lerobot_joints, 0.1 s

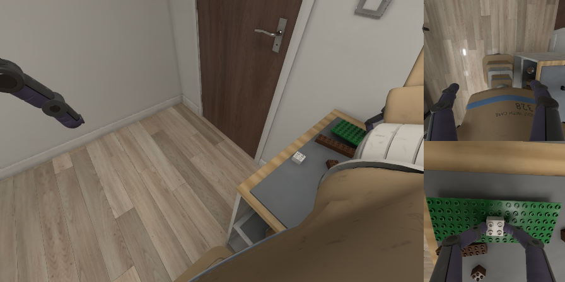R joints 150 61 93 71 39 40 -62, 58 -757 61, -1 0 -100, -100 -1 1, 24, tips 0 -19 145, 0 21 146. L joints 170 -6 -120 83 -60 81 -91, 279 50 399, 0 0 -100, 0 -100 0, 126, tips 0 75 146, 0 -74 147. Torso joints 443. Base. Head -38 48. Camera 86 -54 510, 53 -41 -74, -62 -79 0
{"right_j1.pos": 150.2, "right_j2.pos": 61.0, "right_j3.pos": 92.7, "right_j4.pos": 71.3, "right_j5.pos": 39.0, "right_j6.pos": 39.8, "right_j7.pos": -61.7, "right_grip.pos": 19, "right_thumb_x.pos": 0.0, "right_thumb_y.pos": -19.4, "right_thumb_z.pos": 144.7, "right_index_x.pos": 0.0, "right_index_y.pos": 21.5, "right_index_z.pos": 145.5, "left_j1.pos": 169.7, "left_j2.pos": -6.1, "left_j3.pos": -120.5, "left_j4.pos": 82.8, "left_j5.pos": -60.2, "left_j6.pos": 81.2, "left_j7.pos": -90.5, "left_grip.pos": 100, "left_thumb_x.pos": 0.0, "left_thumb_y.pos": 74.6, "left_thumb_z.pos": 146.0, "left_index_x.pos": 0.0, "left_index_y.pos": -74.1, "left_index_z.pos": 146.5, "t1.pos": 442.6, "forward.pos": 0.0, "left.pos": 0.0, "turn_left.pos": 0.0, "pan.pos": -38.0, "tilt.pos": 47.9}

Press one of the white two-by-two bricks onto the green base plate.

{"right_j1.pos": 150.7, "right_j2.pos": 54.7, "right_j3.pos": 84.6, "right_j4.pos": 84.6, "right_j5.pos": 43.7, "right_j6.pos": 33.8, "right_j7.pos": -66.4, "right_grip.pos": 7, "right_thumb_x.pos": 0.0, "right_thumb_y.pos": 12.5, "right_thumb_z.pos": 127.7, "right_index_x.pos": 0.0, "right_index_y.pos": -24.7, "right_index_z.pos": 117.3, "left_j1.pos": 169.6, "left_j2.pos": -6.0, "left_j3.pos": -120.4, "left_j4.pos": 82.9, "left_j5.pos": -60.2, "left_j6.pos": 81.1, "left_j7.pos": -90.5, "left_grip.pos": 100, "left_thumb_x.pos": 0.0, "left_thumb_y.pos": 74.6, "left_thumb_z.pos": 146.0, "left_index_x.pos": 0.0, "left_index_y.pos": -74.1, "left_index_z.pos": 146.5, "t1.pos": 442.7, "forward.pos": 0.1, "left.pos": 0.0, "turn_left.pos": 0.0, "pan.pos": -38.0, "tilt.pos": 47.9}
